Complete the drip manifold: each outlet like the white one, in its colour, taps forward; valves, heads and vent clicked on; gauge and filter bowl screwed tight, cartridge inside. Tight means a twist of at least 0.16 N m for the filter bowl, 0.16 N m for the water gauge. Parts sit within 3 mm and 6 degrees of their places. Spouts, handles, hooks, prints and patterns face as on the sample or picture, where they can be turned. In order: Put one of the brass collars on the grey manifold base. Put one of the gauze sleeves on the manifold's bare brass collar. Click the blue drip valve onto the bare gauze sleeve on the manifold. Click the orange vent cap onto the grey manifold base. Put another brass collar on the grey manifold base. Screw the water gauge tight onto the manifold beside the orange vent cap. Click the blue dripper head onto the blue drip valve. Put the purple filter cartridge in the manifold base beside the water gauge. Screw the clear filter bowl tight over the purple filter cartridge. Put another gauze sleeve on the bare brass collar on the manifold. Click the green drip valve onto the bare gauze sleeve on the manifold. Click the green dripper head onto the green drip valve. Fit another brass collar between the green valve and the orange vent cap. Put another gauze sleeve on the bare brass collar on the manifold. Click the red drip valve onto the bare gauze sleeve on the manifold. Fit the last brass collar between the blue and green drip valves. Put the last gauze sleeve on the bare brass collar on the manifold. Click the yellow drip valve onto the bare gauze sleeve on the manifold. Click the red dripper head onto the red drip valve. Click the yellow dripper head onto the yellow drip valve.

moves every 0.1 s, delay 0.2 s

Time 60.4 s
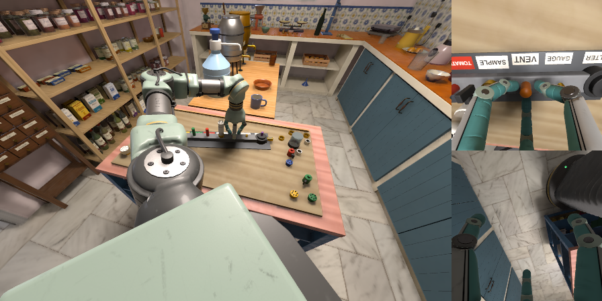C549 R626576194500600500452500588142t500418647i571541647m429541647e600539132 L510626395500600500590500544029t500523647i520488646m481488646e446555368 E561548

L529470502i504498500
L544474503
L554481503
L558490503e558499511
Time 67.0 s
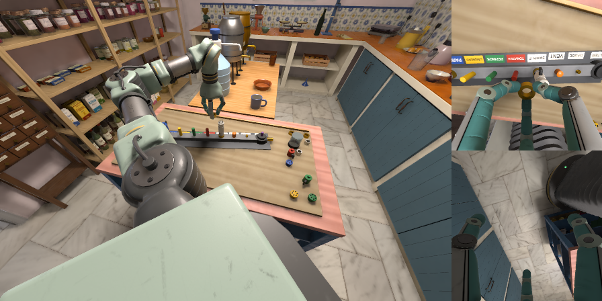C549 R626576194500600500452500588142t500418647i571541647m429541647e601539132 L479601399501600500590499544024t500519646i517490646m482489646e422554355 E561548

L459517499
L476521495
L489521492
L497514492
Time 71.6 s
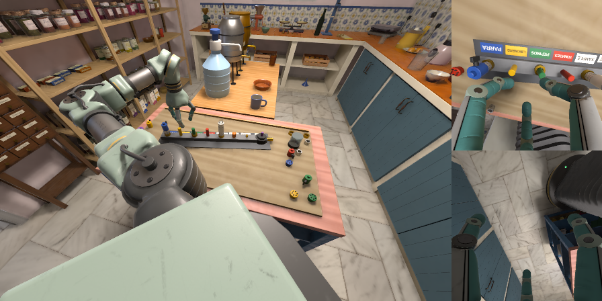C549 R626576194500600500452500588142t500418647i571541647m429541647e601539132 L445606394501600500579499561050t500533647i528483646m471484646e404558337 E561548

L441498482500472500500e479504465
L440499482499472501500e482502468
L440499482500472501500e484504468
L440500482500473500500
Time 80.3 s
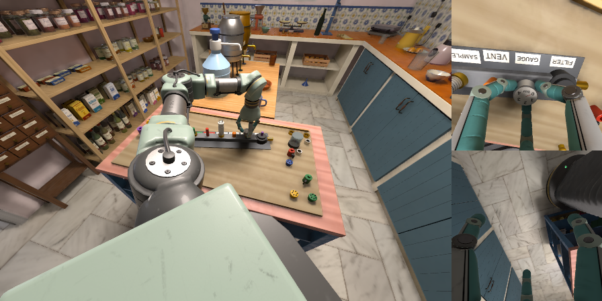C549 R626576194500600500452500588142t500418647i571541647m429541647e600539132 L527624395500600500585500553034t500524646i523487645m478487646e460559372 E561548

L499501497500550500500
L499501497500568500500
L499500497500573500500
L499500497500574500500
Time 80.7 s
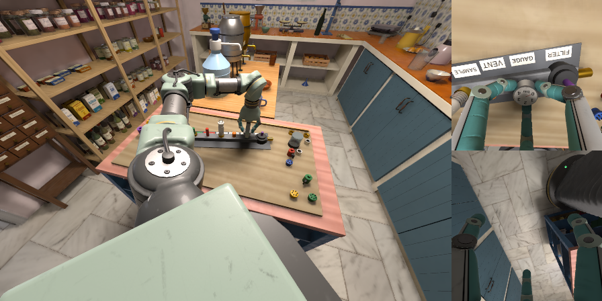C549 R626576194500600500452500588142t500418647i571541647m429541647e600539132 L526624394500600500599500510034t500524646i523486645m478487646e460558372 E561548

L499501497500574500500
L499501498500574500500
L498500498500574500500
L498500498500574500500
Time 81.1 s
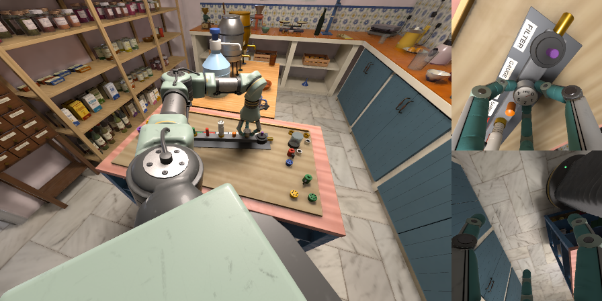C549 R626576194500600500452500588142t500418647i571541647m429541647e600539132 L526624394500600500571500429034t500523646i522486645m478487646e460557372 E561548

L498500498500574500500
L498501499500574500500
L498501499500570500500t500492497i489508495m512506495
L499500499500552500500t500497499i496503499m504502499e503496501
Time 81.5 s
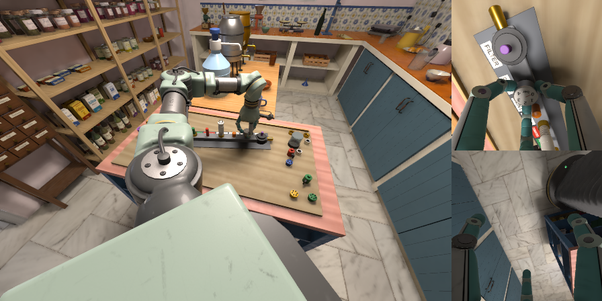C549 R626576194500600500452500588142t500418647i571541647m429541647e600539132 L526624394500600500489500401034t500523646i522486645m478487646e459556372 E561548

L499500499500529500500t500501500i501500500m500499500
L499500499500501500500t500502500i502499500m499499500
L499501499499478500500t500503500i503499500m498498500
L500500499499457500500t500504500i504498500m497498500
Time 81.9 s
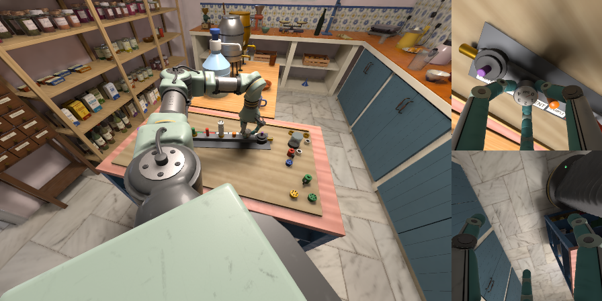C549 R626576194500600500452500588142t500418647i571541647m429541647e600539132 L526624394500600500448500415037t500525646i523485646m476486646e459555372 E561548

L501499500500443500500
L500498500500436500500t500504500i502499500
L500498500500433500500t500503500
L499498499500432500500t500503501i501501501m499499500
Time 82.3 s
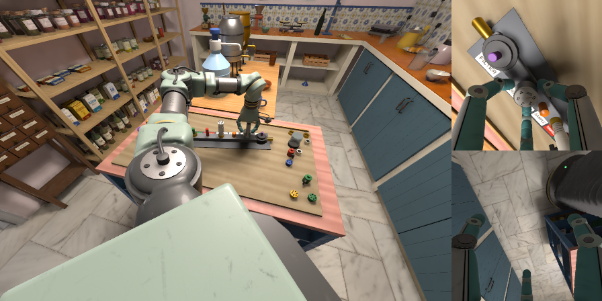C549 R626576194500600500452500588142t500418647i571541647m429541647e600539132 L526625394500600500506500400045t500529646i527483646m473485646e460556372 E561548

L499499499500432500500
L499499499500432500500
L499499499500432500500
L499498499500432500500
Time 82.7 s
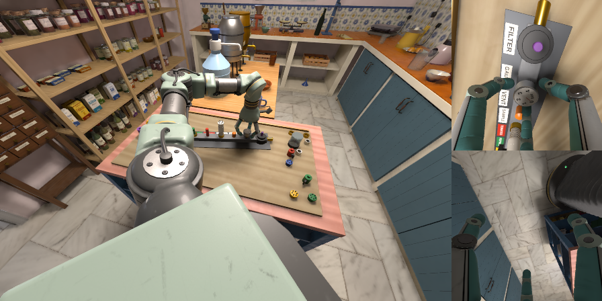C549 R626576194500600500452500588142t500418647i571541647m429541647e600539132 L526625394500600500578499437048t500532647i528484646m472484646e459558372 E561548

L500498499500432500500
L499499499500432500500e503500501
L499499499500432500500
L499498499500432500500
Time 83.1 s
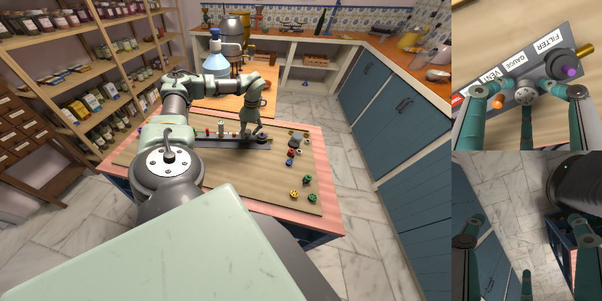C549 R626576194500600500452500588142t500418647i571541647m429541647e600539132 L526625394500600500599500515048t500532647i528484647m472484646e459559371 E561548

L500498499500432500500
L500499499500432500500
L500499499500432500500
L499499499500432500500
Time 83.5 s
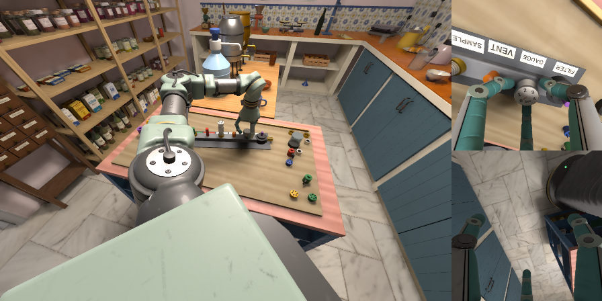C549 R626576194500600500452500588142t500418647i571541647m429541647e600539132 L526624394501600500555500583048t500532647i528484647m472484646e459559371 E561548

L499498500500432500500t500495500i496502500m503502500
L499499499500432500500t500494500m504503500
L499499499500436500500t500494500i496502500
L499499499500455500500t500494500i496502500m504502500
